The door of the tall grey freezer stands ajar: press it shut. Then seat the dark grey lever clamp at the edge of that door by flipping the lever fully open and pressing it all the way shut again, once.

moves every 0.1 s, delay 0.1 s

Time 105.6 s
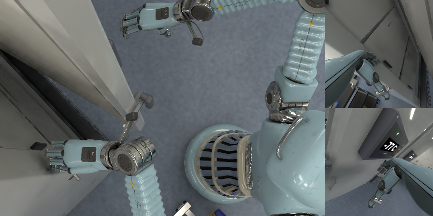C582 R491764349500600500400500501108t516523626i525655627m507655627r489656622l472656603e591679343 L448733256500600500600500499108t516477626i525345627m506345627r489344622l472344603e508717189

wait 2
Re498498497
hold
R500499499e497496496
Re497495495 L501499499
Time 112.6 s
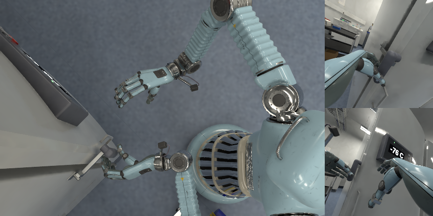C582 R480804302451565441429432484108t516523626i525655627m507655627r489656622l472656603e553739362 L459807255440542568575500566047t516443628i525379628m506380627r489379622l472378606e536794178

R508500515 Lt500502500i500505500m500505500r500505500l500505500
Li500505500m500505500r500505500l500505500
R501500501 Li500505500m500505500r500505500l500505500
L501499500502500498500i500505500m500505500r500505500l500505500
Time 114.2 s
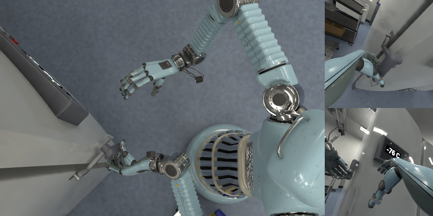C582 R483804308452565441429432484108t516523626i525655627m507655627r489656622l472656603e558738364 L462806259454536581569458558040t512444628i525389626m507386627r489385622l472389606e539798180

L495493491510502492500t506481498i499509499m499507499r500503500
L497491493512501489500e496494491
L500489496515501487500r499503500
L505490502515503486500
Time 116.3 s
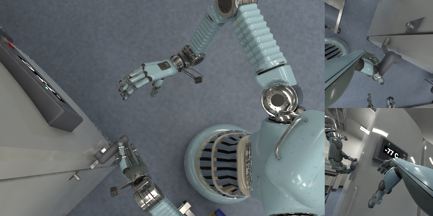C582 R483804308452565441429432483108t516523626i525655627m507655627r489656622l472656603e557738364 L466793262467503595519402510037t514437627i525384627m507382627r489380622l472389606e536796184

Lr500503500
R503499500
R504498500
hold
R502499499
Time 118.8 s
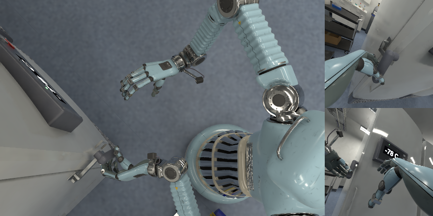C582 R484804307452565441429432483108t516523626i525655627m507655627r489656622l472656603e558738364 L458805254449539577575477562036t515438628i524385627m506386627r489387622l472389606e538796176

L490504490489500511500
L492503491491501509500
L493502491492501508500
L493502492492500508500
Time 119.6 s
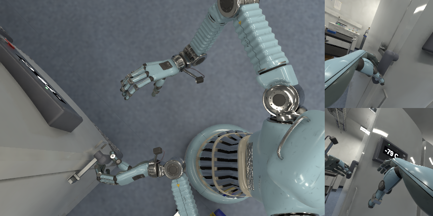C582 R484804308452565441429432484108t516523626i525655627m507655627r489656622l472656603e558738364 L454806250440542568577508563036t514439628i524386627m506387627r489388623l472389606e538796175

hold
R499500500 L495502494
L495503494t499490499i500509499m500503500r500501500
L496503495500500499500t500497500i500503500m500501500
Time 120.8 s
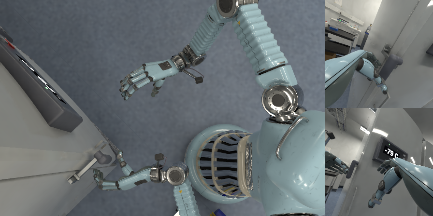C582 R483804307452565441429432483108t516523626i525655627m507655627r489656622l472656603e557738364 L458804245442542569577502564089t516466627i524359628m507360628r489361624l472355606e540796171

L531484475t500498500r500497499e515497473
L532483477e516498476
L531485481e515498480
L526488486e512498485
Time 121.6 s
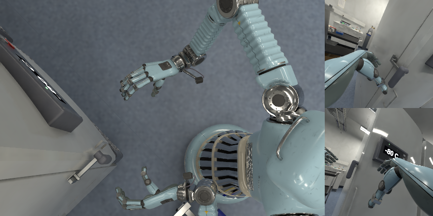C582 R483804307452565441429432483108t516523626i525655627m507655627r489656622l472656603e557738364 L478793232442542569577502564090t517464627i525358627m507358627r489357622l472354606e550793155

hold
R501499500
hold
hold
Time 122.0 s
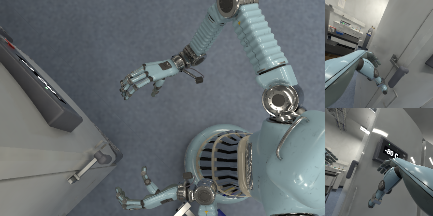C582 R483804307452565441429432483108t516523626i525655627m507655627r489656622l472656603e558738364 L478793232442542569577502564090t517464627i525358627m507358627r489357622l472354606e550794155

hold
hold
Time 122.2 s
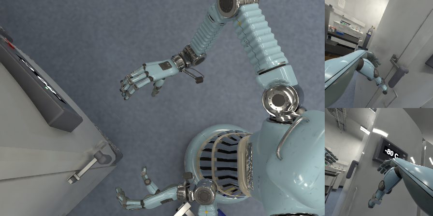C582 R483804307452565441429432483108t516523626i525655627m507655627r489656622l472656603e558738364 L478793232442542569577502564090t517464627i525358627m507358627r489357622l472354606e550794155

hold
hold
hold
hold
hold
hold
hold
hold
hold
hold
R500500500
done
